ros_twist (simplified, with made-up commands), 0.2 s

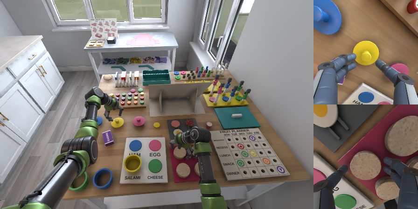R 514 -159 893, -1 0 -100, -56 -83 0, 83, tips 0 -51 146, 12 49 147, -12 49 147. L 758 244 941, 1 -1 -100, 51 -86 1, 44, tips 0 31 145, 12 -30 146, -12 -30 146. Base. Camera 116 -3 1691, 70 -3 -71, -5 -100 0

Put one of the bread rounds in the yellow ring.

right_twist: {linear: {x: 0.000, y: 0.000, z: 0.000}, angular: {x: 0.00, y: 0.00, z: 0.00}}
right_gripper: {position: 0.078}
right_thumb: {thumb_x: 0.000, thumb_y: 0.019, thumb_z: 0.004}
right_index: {index_x: 0.000, index_y: -0.023, index_z: 0.002}
right_middle: {middle_x: 0.000, middle_y: -0.023, middle_z: 0.002}
left_twist: {linear: {x: 0.000, y: 0.000, z: 0.000}, angular: {x: 0.00, y: 0.00, z: 0.00}}
left_gripper: {position: 0.044}
left_thumb: {thumb_x: 0.000, thumb_y: 0.000, thumb_z: 0.000}
left_index: {index_x: 0.000, index_y: 0.000, index_z: 0.000}
left_middle: {middle_x: 0.000, middle_y: 0.000, middle_z: 0.000}
cmd_vel: {linear: {x: 0.000, y: 0.000}, angular: {z: 0.00}}
